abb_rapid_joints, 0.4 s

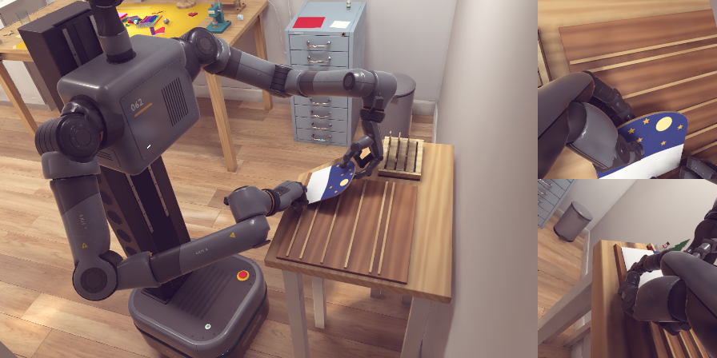R joints 20 33 -39 104 -110 48 133, 439 65 4, 18 29 -94, 15 94 32, 0, tips 35 77 94, 29 110 120, 6 40 65, -13 37 59. L joints 29 44 -15 99 81 -97 67, 543 184 85, -52 -68 -52, -67 -6 74, 21, tips 17 -28 124, 25 -66 125, 6 -65 124, -13 -40 67. Torso joints 573. Base. Camera 836 -617 805, -43 62 -65, 87 48 -11
T_ROB_R: MoveAbsJ [19.9,33.2,-38.6,103.9,-110.4,48.3,132.9], vmax, fine, tool0;
T_ROB_R: g_MoveTo 0.0;
T_ROB_R: Set_thumb [35.2,77.1,94.1];
T_ROB_R: Set_index [29.5,109.7,120.4];
T_ROB_R: Set_middle [5.6,40.4,64.8];
T_ROB_R: Set_ring [-13.0,37.2,59.0];
T_ROB_L: MoveAbsJ [29.3,44.5,-15.1,98.9,80.6,-96.5,66.6], vmax, fine, tool0;
T_ROB_L: g_MoveTo 21.2;
T_ROB_L: Set_thumb [17.0,-27.8,123.9];
T_ROB_L: Set_index [25.2,-65.7,124.8];
T_ROB_L: Set_middle [5.6,-65.4,124.1];
T_ROB_L: Set_ring [-13.1,-40.4,66.7];
Set_torso [572.7];
Set_base [0.0,0.0,0.0];

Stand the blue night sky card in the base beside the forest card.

T_ROB_R: MoveAbsJ [20.1,33.2,-38.7,103.6,-111.1,48.7,133.6], vmax, fine, tool0;
T_ROB_R: Set_thumb [35.9,77.3,94.3];
T_ROB_R: Set_index [28.7,104.3,122.3];
T_ROB_R: Set_middle [5.6,40.6,65.1];
T_ROB_R: Set_ring [-13.1,37.2,59.0];
T_ROB_L: MoveAbsJ [29.1,44.6,-15.2,99.3,80.1,-96.3,67.1], vmax, fine, tool0;
T_ROB_L: g_MoveTo 8.5;
T_ROB_L: Set_thumb [17.0,-35.6,124.0];
T_ROB_L: Set_index [24.1,-58.8,124.8];
T_ROB_L: Set_middle [5.6,-59.0,124.7];
T_ROB_L: Set_ring [-13.3,-40.4,66.3];
